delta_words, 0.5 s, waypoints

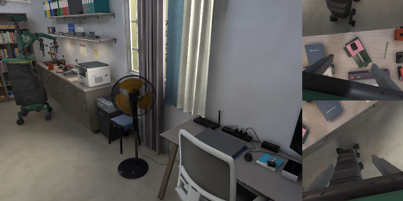R -1881 535 3523, -1 100 0, 38 0 -92, 110. L -1847 544 3964, -1 100 0, -38 0 92, 110. Base. Camera 1740, 0 37 93, 100 0 0

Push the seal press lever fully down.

R left 2 near 2 tipaway 0 L left 2 up 2 tipaway 0 B532448405
